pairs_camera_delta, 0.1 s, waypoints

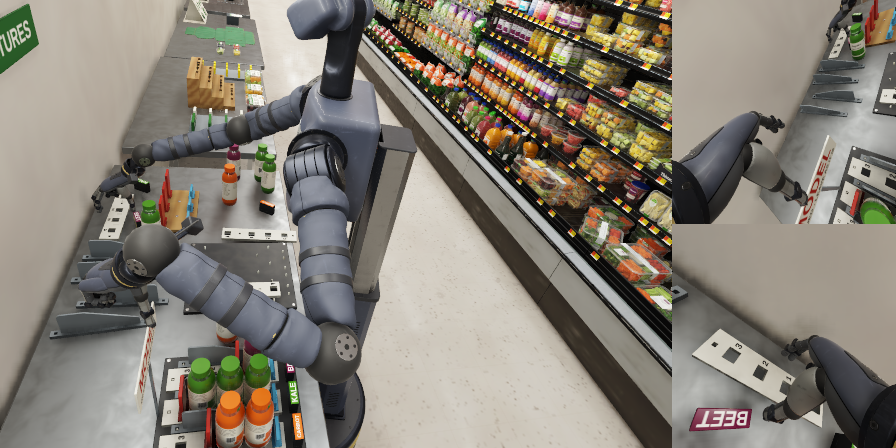R -731 -53 1383, -16 79 59, -97 -1 -24, 85, tips 15 -3 124, 24 96 126, 6 97 125, -10 40 66, -21 39 60. L -372 145 732, -16 80 58, 88 38 -28, 96, tips 15 12 123, 23 -106 124, 6 -106 125, -10 -40 66, -21 -39 59. Base. Camera 921, 16 -79 -59

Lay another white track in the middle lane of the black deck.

R: position x=-2 y=+11 z=+2 grip=-23 thumb thumb_x=+0 thumb_y=+13 thumb_z=+0 index index_x=+0 index_y=-12 index_z=+0 middle middle_x=+0 middle_y=-12 middle_z=+0 ring ring_x=+0 ring_y=+0 ring_z=+0 little little_x=+0 little_y=+0 little_z=-1 | L: position x=+0 y=+0 z=+0 rotation rx=+0.2 ry=-0.4 rz=+0.7 thumb thumb_x=+0 thumb_y=+0 thumb_z=+0 index index_x=+0 index_y=+0 index_z=+0 ring ring_x=+0 ring_y=+0 ring_z=+0 little little_x=+1 little_y=+1 little_z=+0 | base forward=+0 left=+0 turn_left=+0.0
